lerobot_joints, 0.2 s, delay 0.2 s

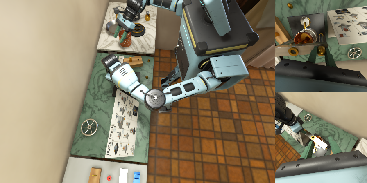R joints 92 38 -61 115 -111 81 37, 499 -88 1202, 54 40 -74, 59 -81 -1, 50. L joints 96 21 -84 75 -95 94 -156, 541 118 1038, 0 0 -100, 49 87 0, 26. Torso joints 507. Base. Camera 427 522 1801, -3 -37 -93, -100 8 0
{"right_j1.pos": 92.5, "right_j2.pos": 37.8, "right_j3.pos": -61.0, "right_j4.pos": 114.7, "right_j5.pos": -110.9, "right_j6.pos": 80.6, "right_j7.pos": 36.9, "right_grip.pos": 45, "left_j1.pos": 96.0, "left_j2.pos": 21.3, "left_j3.pos": -83.7, "left_j4.pos": 74.7, "left_j5.pos": -94.8, "left_j6.pos": 93.8, "left_j7.pos": -156.0, "left_grip.pos": 23, "t1.pos": 507.1, "forward.pos": 0.0, "left.pos": 0.0, "turn_left.pos": 0.0}

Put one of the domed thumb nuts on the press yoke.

{"right_j1.pos": 92.5, "right_j2.pos": 37.8, "right_j3.pos": -61.0, "right_j4.pos": 114.7, "right_j5.pos": -110.9, "right_j6.pos": 80.6, "right_j7.pos": 36.9, "right_grip.pos": 45, "left_j1.pos": 96.0, "left_j2.pos": 21.2, "left_j3.pos": -83.7, "left_j4.pos": 74.4, "left_j5.pos": -94.8, "left_j6.pos": 93.8, "left_j7.pos": -156.2, "left_grip.pos": 35, "t1.pos": 507.2, "forward.pos": 0.0, "left.pos": 0.1, "turn_left.pos": 0.0}
